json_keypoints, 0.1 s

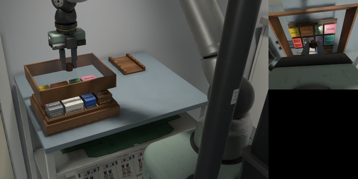R 497 283 167, 1 0 -100, 2 -100 0, 25. Base. Camera -416 553 620, 75 -44 -50, -48 -88 4
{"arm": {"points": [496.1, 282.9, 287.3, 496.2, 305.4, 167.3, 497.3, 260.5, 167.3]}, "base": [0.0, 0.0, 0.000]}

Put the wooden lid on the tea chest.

{"arm": {"points": [470.6, 282.6, 281.3, 470.0, 300.1, 161.4, 471.1, 265.9, 161.3]}, "base": [0.0, -0.1, 0.000]}
